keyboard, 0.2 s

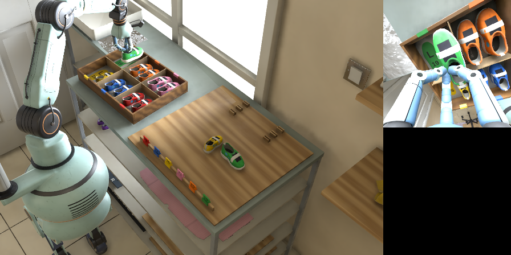R -289 1205 1683, 5 100 7, -20 8 -98, 1, tips 0 -9 146, 9 5 146, -6 2 145. Base. Camera 2144, 1 71 70, 100 -1 0

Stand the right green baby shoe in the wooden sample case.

> a8 f4 w6 x1
